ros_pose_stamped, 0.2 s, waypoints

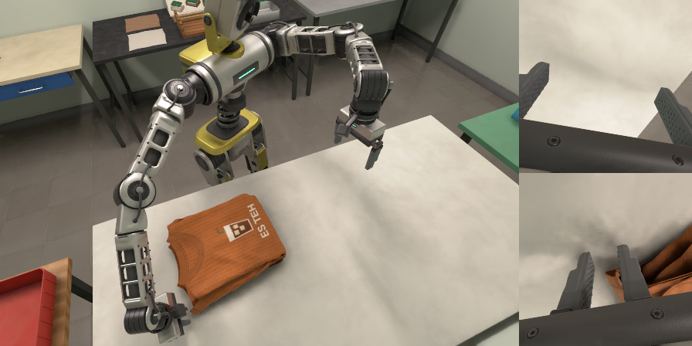R 360 -594 24, 1 28 -96, -89 43 12, 26. L 513 -14 351, 3 1 -100, -95 30 -3, 110. Base. Camera 675 -566 912, -43 46 -78, 76 65 -4
right_pose: {position: {x: 0.3597, y: -0.5941, z: 0.0244}, orientation: {x: -0.518, y: 0.843, z: 0.120, w: 0.078}}
right_gripper: {position: 0.0258}
left_pose: {position: {x: 0.5135, y: -0.0141, z: 0.3511}, orientation: {x: -0.592, y: 0.806, z: -0.004, w: 0.017}}
left_gripper: {position: 0.1100}
base: {forward: 0.0000, left: 0.0000, turn_left: 0.000}

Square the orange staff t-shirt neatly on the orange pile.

right_pose: {position: {x: 0.3629, y: -0.5864, z: 0.0232}, orientation: {x: -0.518, y: 0.843, z: 0.120, w: 0.080}}
left_pose: {position: {x: 0.5134, y: -0.0144, z: 0.3512}, orientation: {x: -0.598, y: 0.801, z: -0.005, w: 0.013}}
base: {forward: -0.0001, left: 0.0000, turn_left: 0.000}
